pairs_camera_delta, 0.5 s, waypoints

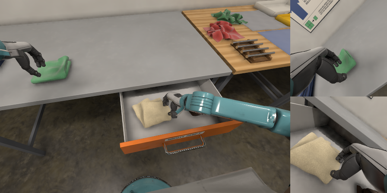R 111 60 615, -16 61 78, -27 -79 56, 38, tips 15 20 124, 21 74 126, 4 74 125. L -401 -105 469, -2 53 85, 19 84 -51, 36, tips 15 -22 124, 21 -72 125, 4 -72 126. Base. Head -12 54. Camera 1243, 0 -58 -81

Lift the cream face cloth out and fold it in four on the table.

R: position x=+0 y=+8 z=+11 rotation rx=+0.0 ry=+0.0 rz=+0.1 grip=-1 thumb thumb_x=+0 thumb_y=+0 thumb_z=+0 index index_x=+0 index_y=+0 index_z=+0 middle middle_x=+0 middle_y=+0 middle_z=+0 | L: position x=+0 y=+0 z=+0 grip=+1 thumb thumb_x=+0 thumb_y=+0 thumb_z=+0 index index_x=+0 index_y=+0 index_z=+0 middle middle_x=+0 middle_y=+0 middle_z=-1 | head pan=+0.1 tilt=+0.0
